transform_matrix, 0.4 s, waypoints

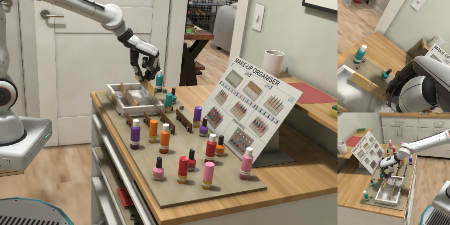R 536 304 145, 6 2 -100, 91 41 7, 0, tips 21 56 176, 33 76 178, 9 77 178, -14 60 80, -31 60 72. Camera 702 -1221 668, -3 92 -40, 99 7 8
matrix: -0.406 0.912 0.063 0.536 0.914 0.406 0.018 0.304 -0.009 0.065 -0.998 0.145; gripper: 0.000; thumb: 0.021 0.056 0.176; index: 0.033 0.076 0.178; middle: 0.009 0.077 0.178; ring: -0.014 0.060 0.080; little: -0.031 0.060 0.072

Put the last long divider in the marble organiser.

matrix: -0.409 0.911 0.058 0.514 0.913 0.408 0.026 0.345 0.000 0.064 -0.998 0.107; thumb: 0.022 0.066 0.173; index: 0.032 0.071 0.176; middle: 0.008 0.074 0.176; ring: -0.014 0.061 0.080
